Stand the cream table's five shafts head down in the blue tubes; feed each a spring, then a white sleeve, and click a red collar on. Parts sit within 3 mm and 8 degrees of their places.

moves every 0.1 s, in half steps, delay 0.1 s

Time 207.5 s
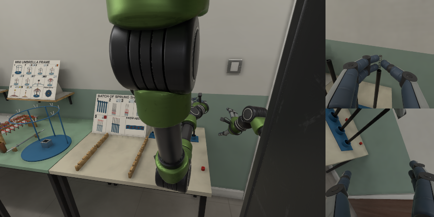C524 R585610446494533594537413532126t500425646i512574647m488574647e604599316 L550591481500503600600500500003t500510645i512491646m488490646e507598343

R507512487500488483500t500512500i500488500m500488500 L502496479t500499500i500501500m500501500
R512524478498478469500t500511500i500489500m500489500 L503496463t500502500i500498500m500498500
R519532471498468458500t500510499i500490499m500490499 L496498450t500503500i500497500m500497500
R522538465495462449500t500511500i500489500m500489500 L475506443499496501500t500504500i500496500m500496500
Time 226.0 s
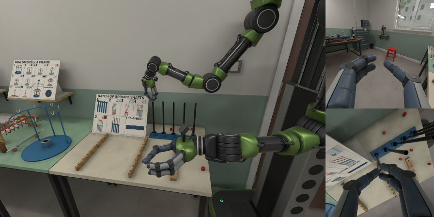C524 R479592494513599502583490444000t500492644i512509646m488504645e569561477 L490582336413508451451503587016t500517646i512484647m488484646e632577366

hold
R503498500
Rt500502500i500492497
Ri500494498
R503492500t500501500i500498499
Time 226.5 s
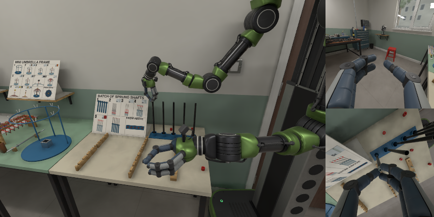C524 R479592494513599502582490444000t500492645i512509646m488504645e569561478 L490582336413508451451503587016t500517646i512484647m488484646e632577366

R503486497t500500499i500501500m500501500
R510478482t500499499i500503500m500503500
R522476462t500497499i500504500m500504500
R539490431t500496500i500504500m500505501
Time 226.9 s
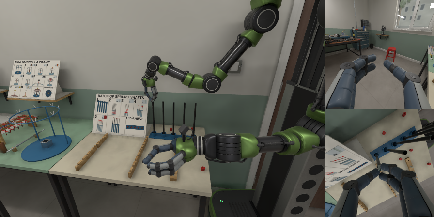C524 R480590493513599502582490444000t500491645i512511647m488505644e569562477 L490582336413508451451503587016t500517646i512484647m488484646e632577366

R552510407t500492501i500507500m500510502
R559532395499500501500t500493501m500509502
R561548393t500494501i500504500m500508501
R561568402499500504500
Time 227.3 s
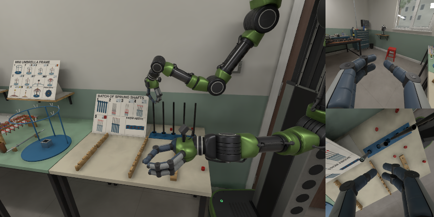C524 R487592478512599502583491444015t500483645i512517647m488514646e577567471 L490582336413508451451503587016t500517646i512484647m488484646e632577366

R558582410499500504500
R556592417498500507500
R556598420498500507500m500501500
R558600422498502507500
